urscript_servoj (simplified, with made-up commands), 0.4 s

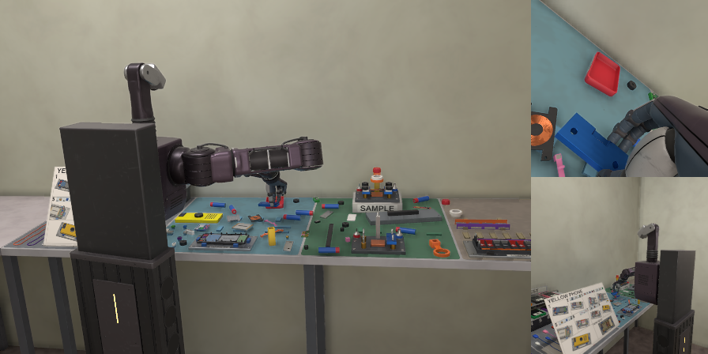R joints 92 57 -106 114 48 -59 72, 519 -193 76, 1 1 -100, 100 2 1, 24, tips 13 20 104, 21 56 105, 5 56 105, -9 36 47, -18 35 43. Torso joints 612. Base. Camera -1192 -887 669, 89 38 -26, 37 -93 -5
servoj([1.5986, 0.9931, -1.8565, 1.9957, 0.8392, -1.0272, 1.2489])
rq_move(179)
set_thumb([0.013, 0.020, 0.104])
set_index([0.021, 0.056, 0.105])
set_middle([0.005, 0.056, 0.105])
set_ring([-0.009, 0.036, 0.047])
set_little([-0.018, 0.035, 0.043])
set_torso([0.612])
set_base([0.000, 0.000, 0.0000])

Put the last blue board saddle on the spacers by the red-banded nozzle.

servoj([1.5983, 0.9914, -1.8561, 1.9974, 0.8382, -1.0301, 1.2514])
rq_move(228)
set_thumb([0.014, 0.034, 0.101])
set_index([0.019, 0.049, 0.103])
set_middle([0.005, 0.050, 0.102])
set_base([-0.017, -0.001, -0.2124])
